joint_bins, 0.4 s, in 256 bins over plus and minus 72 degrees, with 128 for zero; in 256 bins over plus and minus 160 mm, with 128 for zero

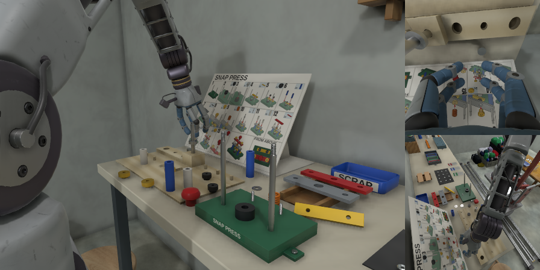R joints -43 45 78 -17 46 -34, 856 448 910, 29 -2 -96, 5 100 0, 32, tips 18 -24 146, 18 24 146, -18 24 147, -18 -24 147. Torso joints 374. Camera 325 -316 1104, 57 79 -22, 81 -59 -2

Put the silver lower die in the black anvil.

126 134 122 128 129 129 65 128 128 128 128 128 128 128 128 128 128 128 128 128
